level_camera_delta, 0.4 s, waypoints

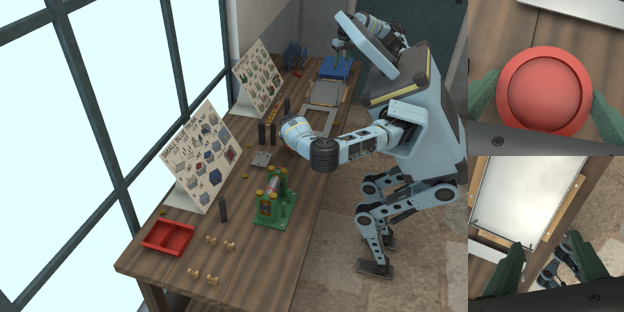R 509 878 1861, 0 100 0, 95 1 33, 52. L 209 1039 1382, 21 85 49, 93 -1 -37, 100. Base. Camera 1083, -4 62 78, 100 7 0

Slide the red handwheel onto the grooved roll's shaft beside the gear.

R500500500 L499470499498500501487
